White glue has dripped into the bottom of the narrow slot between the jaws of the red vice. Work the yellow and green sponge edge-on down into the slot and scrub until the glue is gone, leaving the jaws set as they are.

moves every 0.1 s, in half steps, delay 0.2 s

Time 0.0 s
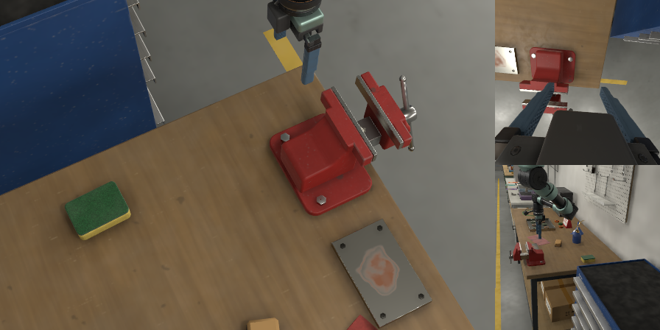C565 R516754412500600500455500589080e458694461

hold
R487500494497500504500
R468500483495500509500
R446500472491498517500
R423498460488498526500
R410498454483498530500e479474493
R408500452483498530500e477472494
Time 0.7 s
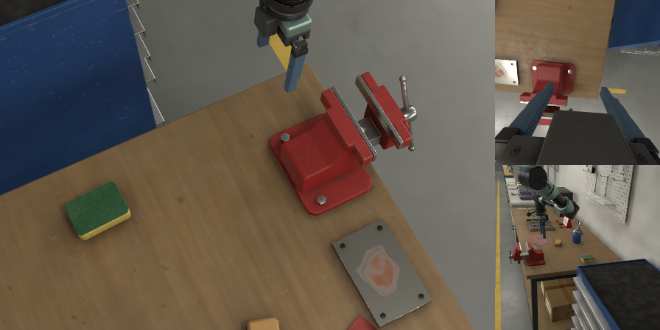C565 R504754406487599494454500589080e456692460

R408500452484498528500e481476495
R408500452483498530500e484482498
R408500452483498530500e486484496
R410500454485498530500e488484496
R410500454483498530500e492486497
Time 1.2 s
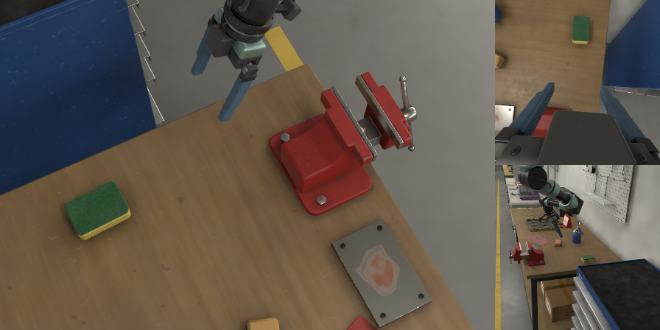C565 R481754394463591480453501588080e451686459

R412502452484498528500e494490497
R414502455484498528500e499494496
R421502460486498528500e503496496
R434502466489498523500e505498495
R450502472489500517500
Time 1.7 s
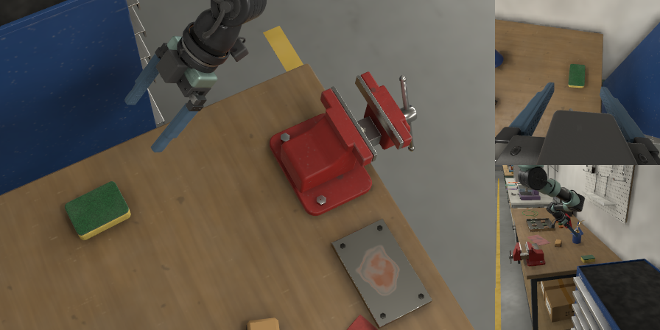C565 R455754381439571466451500587080e449683458

R468500483493500509500
R487502494
R494500497
hold
R500500500500500502500
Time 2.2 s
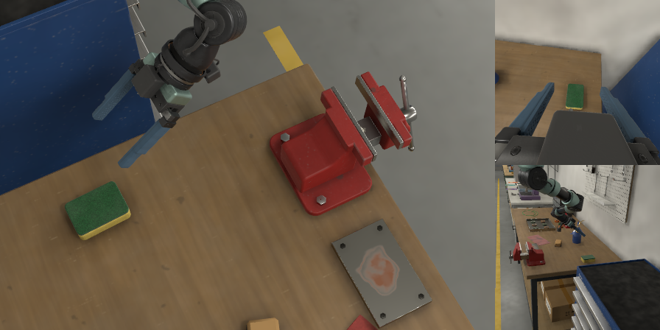C565 R447755376434565462451500587080e450683457

hold
hold
hold
R500498500
Re494502499
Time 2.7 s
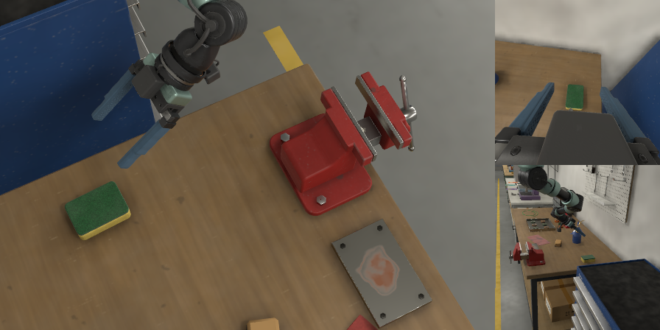C565 R447755376433564462451500587080e450683457

Re490508500
Re490512500
Re490514500
Re488516500
Re488518500
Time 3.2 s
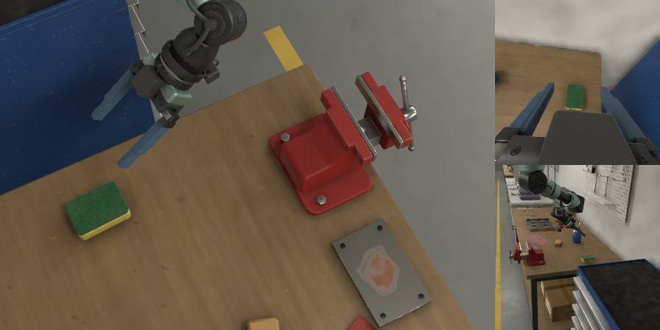C565 R447755376433564462451500587080e448686457

R500498500e488520500
Re488520500
Re488522500
Re488522500
Re488522500
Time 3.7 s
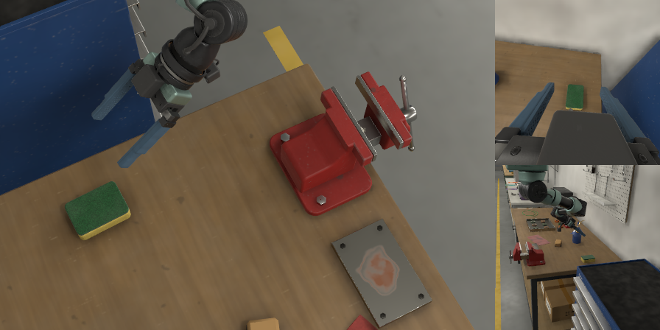C565 R447754377433564462451500587080e445691457

Re490524500
Re492522499
Re492520499
Re492522499
Re492520499
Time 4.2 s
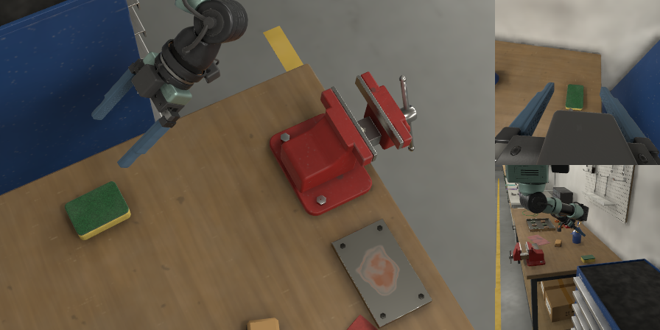C565 R447754376433564462451500587080e442696457

R498500500e494516499
Re496516499
R500502500e498514500
Re498510500
hold
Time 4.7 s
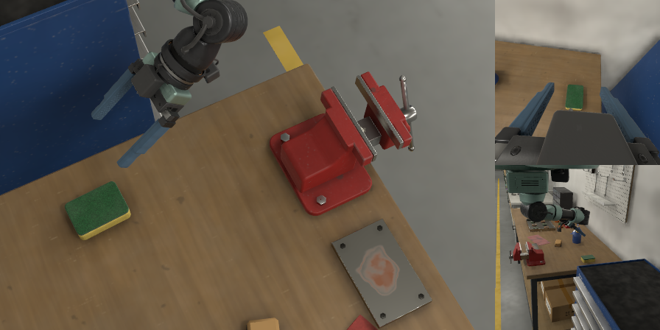C565 R447755377433564462451500587080e441702457

R500502500e498504500
hold
hold
hold
hold
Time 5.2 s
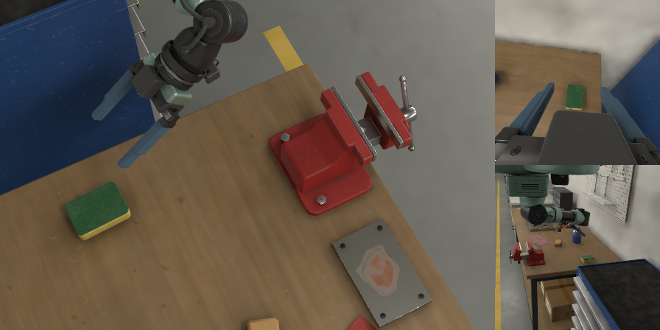C565 R447755377433564462451500587080e440703457

R502532500
R502564500
R502586500
R502596502e520542503
R502602502e524540502
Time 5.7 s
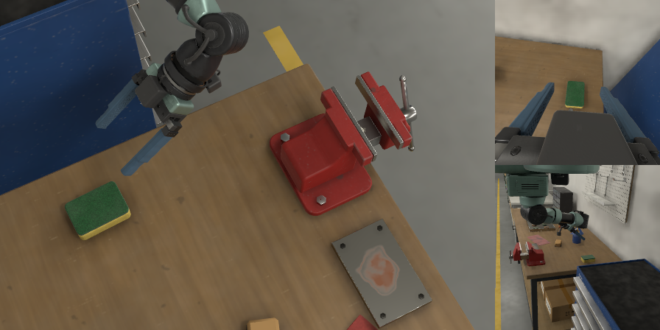C565 R447766377433564462451500587080e443710457

R502600500500498498500e526542500
R500582500e524536500
R498560500
R498536500
R500516500
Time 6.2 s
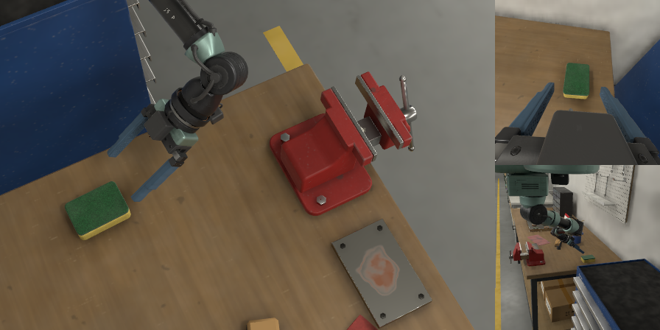C565 R447790377433564462451500587080e449719457

R500504500
hold
hold
R491520493
R480540487
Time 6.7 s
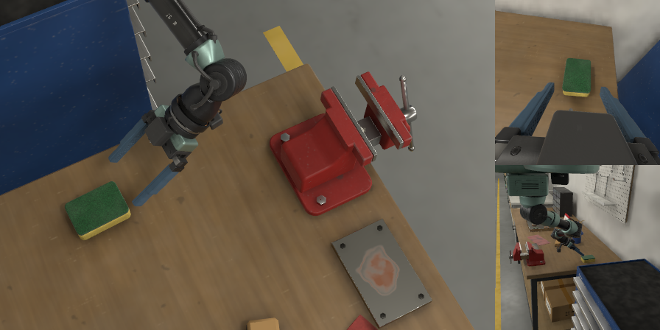C565 R447792377434565462450500587080e450721458

R474548486
R474550486
R478544487500500500500
R483536489
R489522494
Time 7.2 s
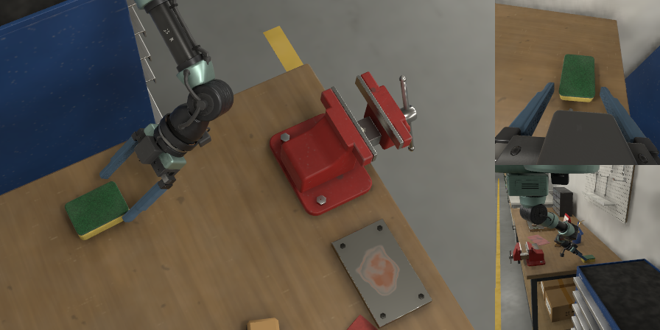C565 R440804373433564462451500587080e457726457

R492512497500500500465
R496506497
R498506498
hold
hold
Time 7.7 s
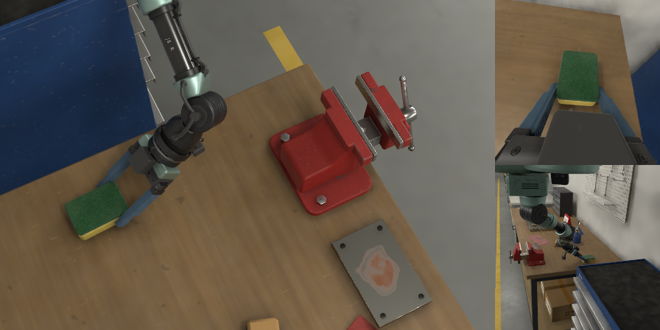C565 R438808372433564462451500587052e460727456

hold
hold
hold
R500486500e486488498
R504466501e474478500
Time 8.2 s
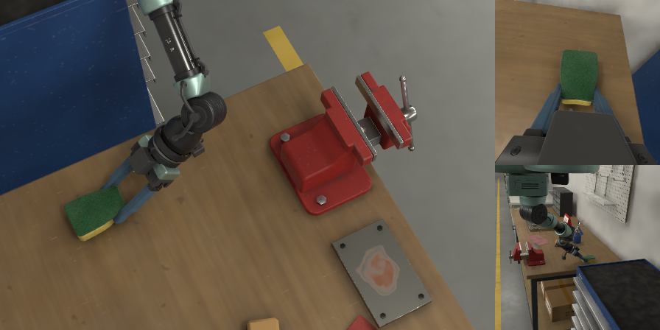C565 R438808372433564462451500587047e460727456

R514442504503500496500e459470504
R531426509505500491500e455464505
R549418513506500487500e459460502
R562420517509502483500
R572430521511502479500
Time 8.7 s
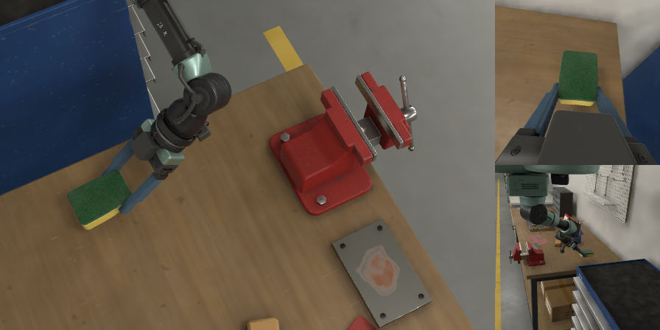C565 R445792374438569464450500587060e450719457

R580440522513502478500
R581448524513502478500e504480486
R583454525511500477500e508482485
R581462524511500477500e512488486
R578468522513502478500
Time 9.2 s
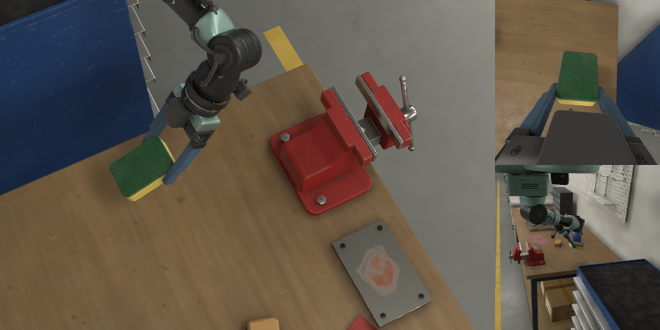C565 R466776380453584473451501587065e448713455

R574472521513502478500
R572476521511500477500
R570478521511500477500
R570478521513502478500e518494487
R570480521513502478500
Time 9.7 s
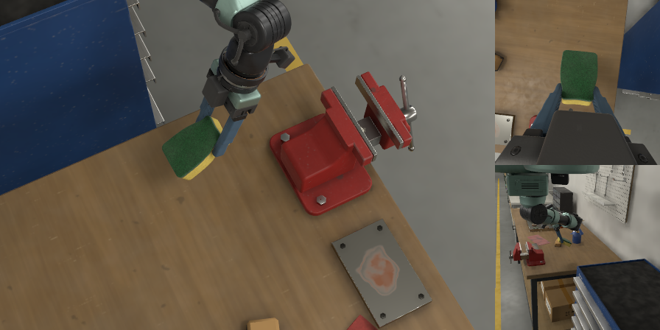C565 R487768386472595484452501588047e453712451

R572480521511500477500
R571482523511500477500
R571484523511502477500
R572486521513502478500e524500489
R574486521513500478500
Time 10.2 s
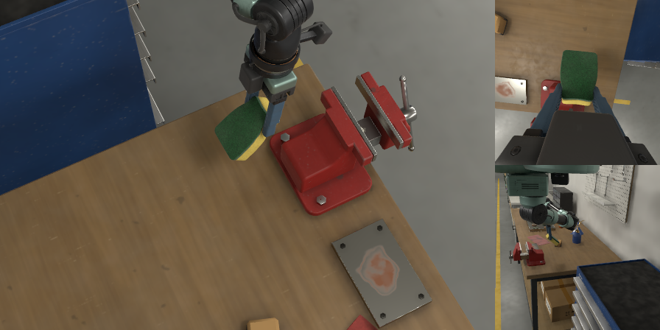C565 R506763392493600495453501588047e459713448

R574484521511500477500
R573486523511502477500
R573488523511502477500
R574490521511500477500
R574490521511500477500
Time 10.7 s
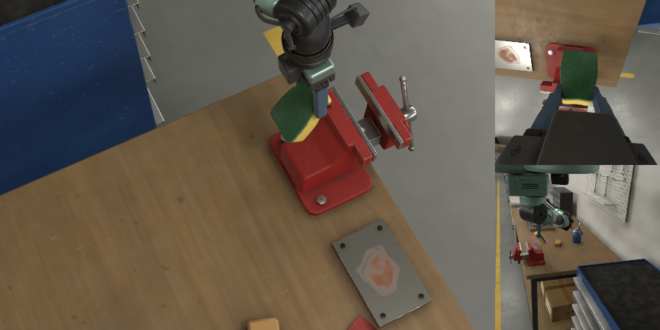C565 R525759398512599506454500589047e465714446

R573492523511500477500e523508497
R573494523511502477500
R574494521511502477500
R570494521512500475500
R562496519511500477500
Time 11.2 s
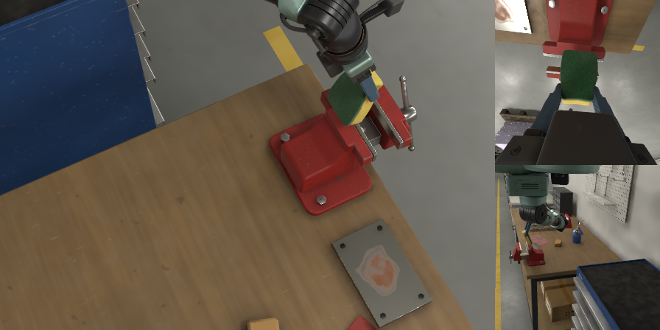C565 R547757404535592517455500589047e474718445

R552498516509500481500
R541500512508502485500
R525500508505502491500
R510500503503500494500
hold
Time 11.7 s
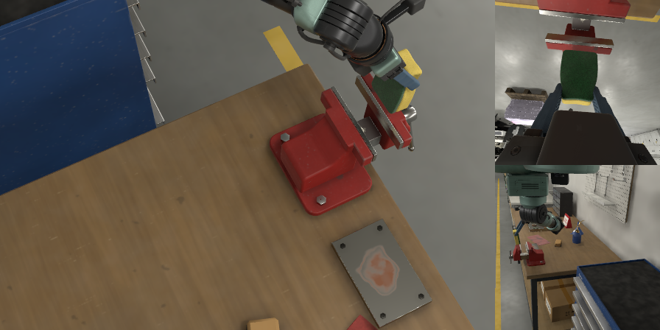C565 R560756408549584525456499590047e479722446

hold
R485500492501500496500
R470500483503500492500
R459504478
R459510480
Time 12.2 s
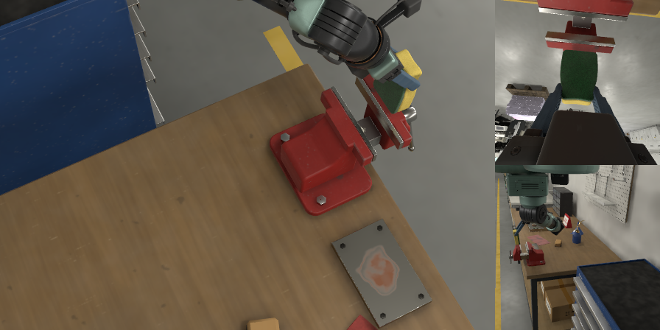C565 R558756407552582526455500590047e479722447

R468516485
R481524491
R492534497500500502500e495504503
R498544500497500504500
R498552498497500506500
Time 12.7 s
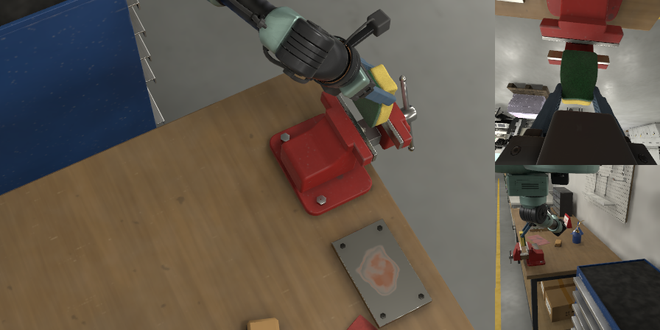C565 R550762403552581526455500590047e475723448

R494556497
R492550497497500504500
R492542497497500504500
R494528497
R498518498
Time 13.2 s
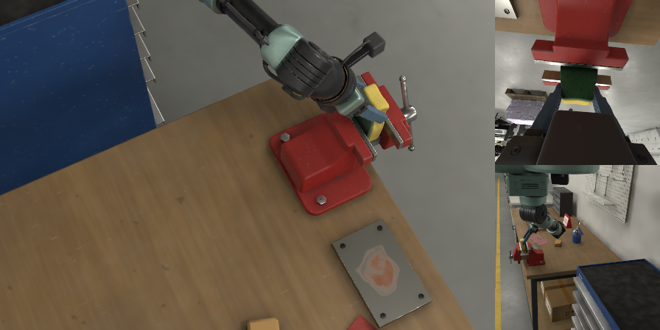C565 R549776402549583525455500589047e476727450

R500512500
R500508500
R498506500
R498508500
R500508500
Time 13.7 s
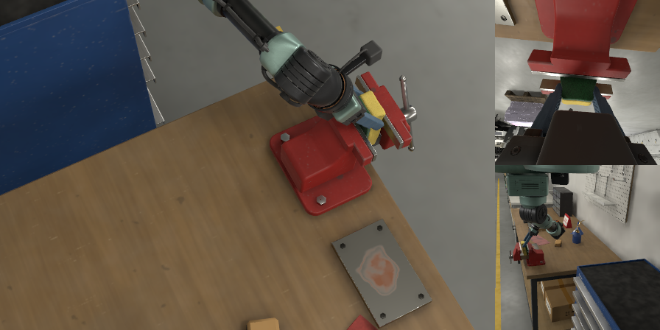C565 R548779402549584525455500589047e477727450

R500506500500500502500
R504494503495500509500
R508482503492500515500
R508486503491500517500
R506500503491500517500
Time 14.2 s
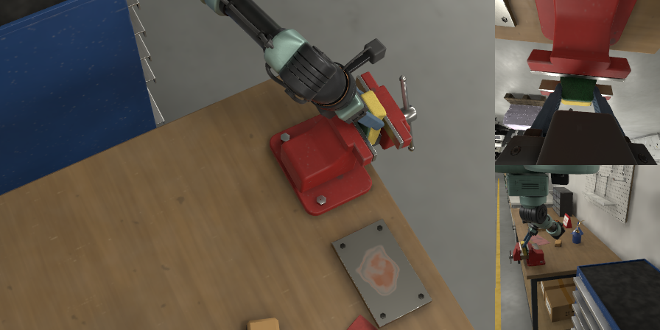C565 R549778403544587522455500590047e477727450

R498518498494500515500
R493530493494500511500
R501528482
R506520475500500502500
R499512492
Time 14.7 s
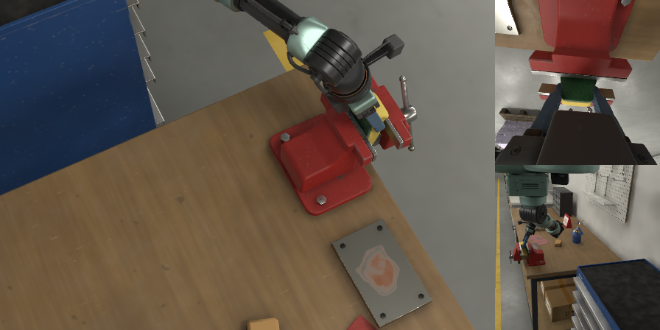C565 R549782401534593517455500589047e480725449

R487508518e474512510
R479506533
R481506532
R495506507
R509506481
